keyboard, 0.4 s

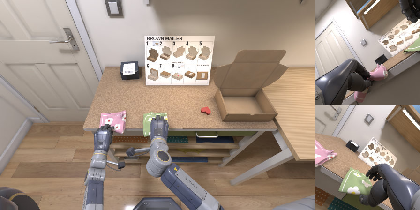R -9 618 349, 0 88 47, 1 -47 88, 58, tips 15 11 124, 21 83 125, 4 83 125, -13 83 122, -27 86 109. L -239 670 377, 0 57 82, 0 82 -57, 0, tips 15 -38 126, 21 -53 126, 4 -53 127, -13 -50 123, -27 -49 109. Base. Head 0 51. Camera 1479, 0 78 63, 100 0 0

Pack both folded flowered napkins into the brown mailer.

R> d4 f29 s7 i20 x1 L> x1
